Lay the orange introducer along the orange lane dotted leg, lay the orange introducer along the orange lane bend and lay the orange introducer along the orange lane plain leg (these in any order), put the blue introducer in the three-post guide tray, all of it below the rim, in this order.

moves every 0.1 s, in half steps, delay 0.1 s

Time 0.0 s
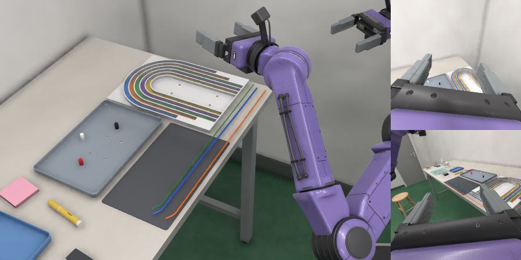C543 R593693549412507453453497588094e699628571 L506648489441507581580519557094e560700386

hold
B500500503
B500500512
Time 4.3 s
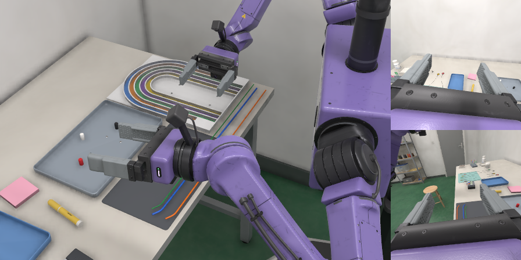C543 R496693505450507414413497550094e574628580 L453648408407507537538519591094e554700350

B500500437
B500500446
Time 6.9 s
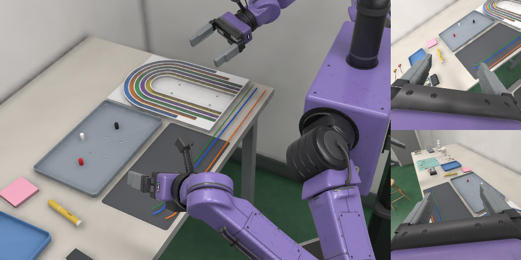C543 R496692533423528443438488578094e609662607 L473698425449554567585542531094e567713361

R496546507496492504500 L544500473474520478500
R500546508496492504500 L527496487473520476500
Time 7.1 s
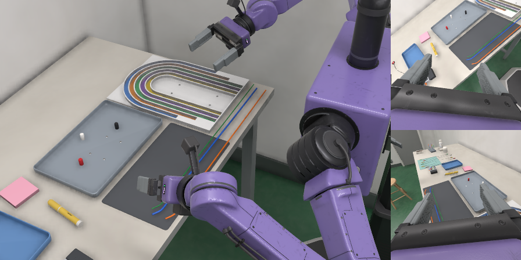C543 R496696533424527441436488576094e608669609 L477698422456562565589539523094e567710360

R507550516496492504500 L508498503474522475500
R517552520499492504500 L493502516476522476500
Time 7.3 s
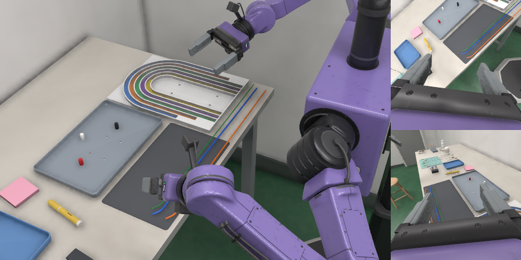C543 R496701535425525439435488575094e609677610 L479698421465570563593534514094e562704357

R536556530504492499500 L482510527477524477500
R557560542510490493500 L473518535479526479500
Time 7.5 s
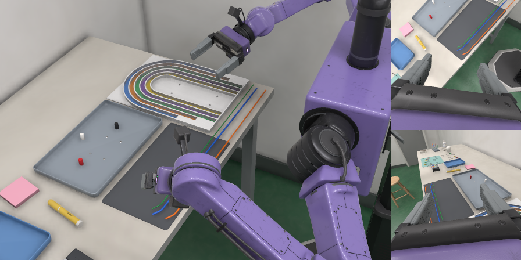C543 R498705537426525437433488574094e613682611 L477698423475576560596528505094e555699356

R575564555517486486500 L468530547482526479500
R587566566521484479500 L466542557483528480500
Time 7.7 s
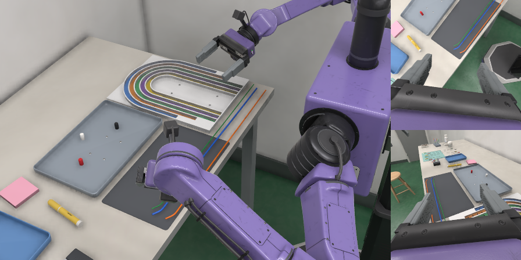C543 R504711541429530436430487571094e620685610 L475700427485581557598521495094e546694355

R592564572524482473500 L468554564487530482500
R594562573525482469500 L472566565491532480500
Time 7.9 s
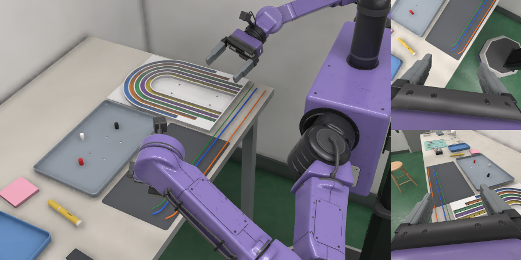C543 R512717548435540435426487566094e628685608 L472705433495584554598515486094e537690356

R591560573527482467500 L482578564498532482500
R591558573528482466500 L495588559503532483500
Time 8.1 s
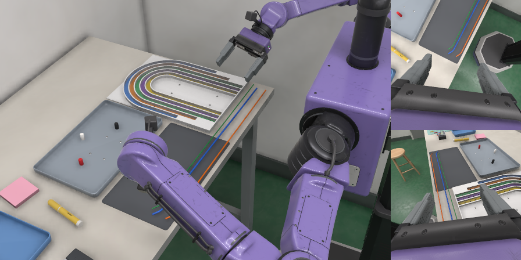C543 R520722554443550435422490561094e634685606 L470711438506585552597508475094e529687358

R588558573528482466500 L509594554510532484500
R588556573528482466500 L520598548513530484500
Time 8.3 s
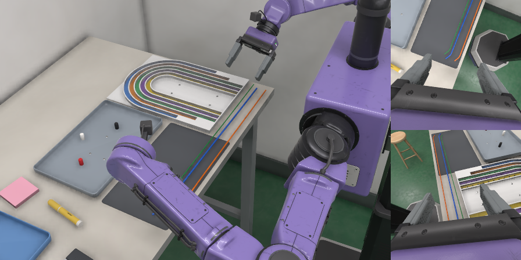C543 R528727560451561437418493556094e638685604 L470719443516583553594504466094e525686360

R578550566525484469500 L526590539514526486500
R568540556522486472500 L527576530514522489500
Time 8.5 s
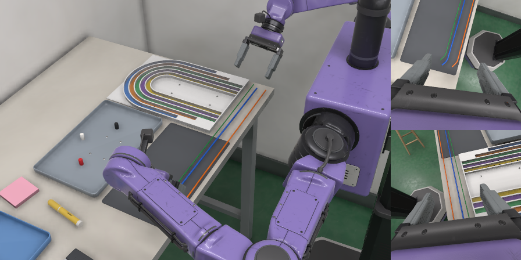C543 R536731566460569440415496552094e641686602 L472728447524580554591501458094e522686362

R545528539517490480500 L520550517511514491500
L511526508507508496500
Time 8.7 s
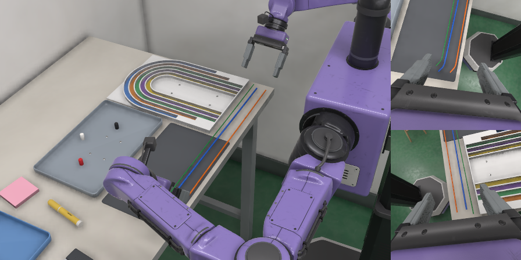C543 R541734570467575442413499549094e642686602 L474733449530577556588500453094e520686362

hold
hold
